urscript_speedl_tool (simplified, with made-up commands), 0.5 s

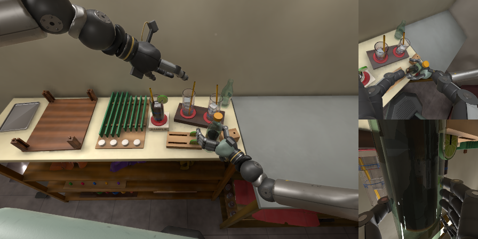R 121 608 420, -60 1 80, -80 1 -60, 78, tips 0 -49 145, 23 47 147, 0 47 147, -23 47 146. L -11 329 423, 71 67 22, 61 -43 -67, 49, tips 0 34 145, 23 -103 129, 0 -33 147, -23 -103 129. Base. Head 8 52. Camera 723, 0 79 61, 100 0 0

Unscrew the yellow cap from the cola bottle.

right: speedl(in_tool([0.002, 0.000, 0.020, 0.00, -0.01, 0.00]), a=5)
right: rq_move(96)
right: set_thumb([0.000, 0.000, 0.000])
right: set_index([0.000, 0.000, 0.000])
right: set_middle([0.000, 0.000, 0.000])
right: set_ring([0.000, 0.000, 0.000])
left: speedl(in_tool([0.000, 0.000, 0.000, 0.00, 0.00, 0.00]), a=5)
left: rq_move(155)
left: set_thumb([0.000, 0.000, 0.000])
left: set_index([0.000, 0.000, 0.000])
left: set_middle([0.000, 0.000, 0.000])
left: set_ring([0.000, 0.000, 0.000])
set_base([0.000, 0.000, 0.000])
set_head([0.00, 0.00])
